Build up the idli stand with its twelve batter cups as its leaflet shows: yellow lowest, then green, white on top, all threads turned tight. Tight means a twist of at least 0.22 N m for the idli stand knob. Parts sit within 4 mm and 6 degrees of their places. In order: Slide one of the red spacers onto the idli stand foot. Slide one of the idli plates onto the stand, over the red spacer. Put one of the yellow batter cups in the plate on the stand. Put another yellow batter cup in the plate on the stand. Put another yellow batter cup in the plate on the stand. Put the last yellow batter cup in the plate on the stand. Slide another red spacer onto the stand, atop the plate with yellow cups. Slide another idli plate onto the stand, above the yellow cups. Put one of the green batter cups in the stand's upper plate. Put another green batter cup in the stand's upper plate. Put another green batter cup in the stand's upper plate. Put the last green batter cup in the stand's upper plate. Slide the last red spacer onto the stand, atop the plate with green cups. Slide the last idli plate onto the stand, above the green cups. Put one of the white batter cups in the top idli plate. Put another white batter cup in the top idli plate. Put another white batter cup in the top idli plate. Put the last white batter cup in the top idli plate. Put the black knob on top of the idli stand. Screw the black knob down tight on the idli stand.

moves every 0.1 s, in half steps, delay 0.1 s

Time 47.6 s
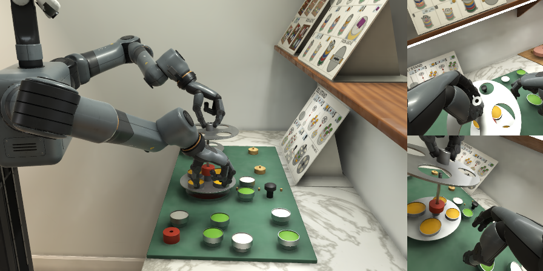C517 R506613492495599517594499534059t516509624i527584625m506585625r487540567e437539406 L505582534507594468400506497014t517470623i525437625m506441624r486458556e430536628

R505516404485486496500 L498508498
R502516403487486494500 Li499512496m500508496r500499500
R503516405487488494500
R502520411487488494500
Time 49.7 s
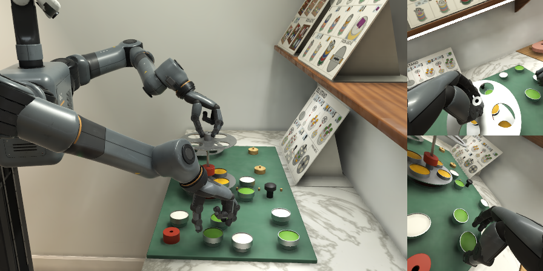C517 R507623459500600500587500549059t516509624i527584625m506585625r487540567e420536400 L504590533506595469400506499014t517470623i525437625m506441624r486457556e431539628

L498498500
hold
L500510500
L500530500
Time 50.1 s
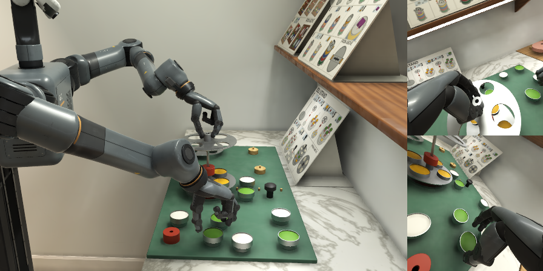C517 R507623459500600500587500549059t516509624i527584625m506585625r487540567e420536400 L504590533506595469400506498014t516470623i525437625m506440624r486457556e431539628

L500550500
L500562500
L500562500
L498558500
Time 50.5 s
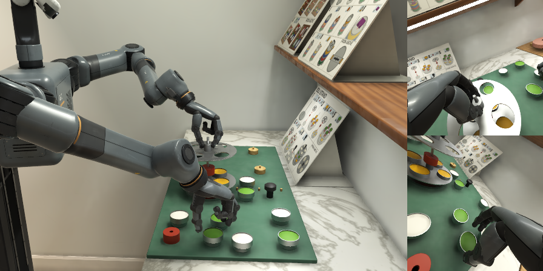C517 R507623459500600500587500549059t516509624i527584625m506585625r487540567e420536400 L504598533506595469400506498014t516470623i525437625m506440624r486457556e432545628

L498546500t503482494i499512496e504522499
L500528500
L500514500
hold
